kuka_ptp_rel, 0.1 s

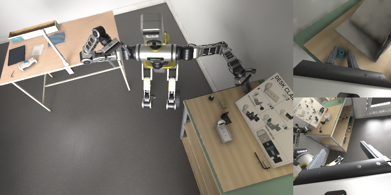R joints 111 69 -35 122 -53 91 37, 264 -183 301, 50 63 -59, 69 -70 -16, 110. L joints 121 123 -97 120 -127 82 42, 279 632 37, 45 55 -70, 77 -64 0, 30. Torso joints 239. Base. Camera 988 154 1106, -49 -16 -86, -12 99 -11

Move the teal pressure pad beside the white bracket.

L: GRIP(0.3)
